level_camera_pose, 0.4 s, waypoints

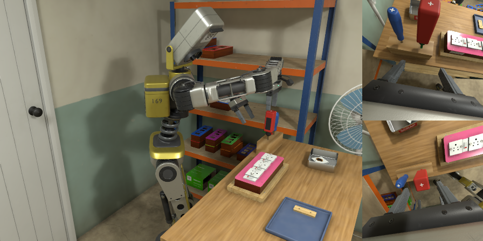R 440 461 1405, 0 100 0, -59 0 -81, 70. L 343 551 1466, 48 79 -39, -62 0 -78, 86. Base. Camera 715, 0 36 93, 100 1 0
R610615601500600500441500419070 L586638616548579461438500422086 B500500500

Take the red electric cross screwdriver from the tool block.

R611632601500600500442500419070
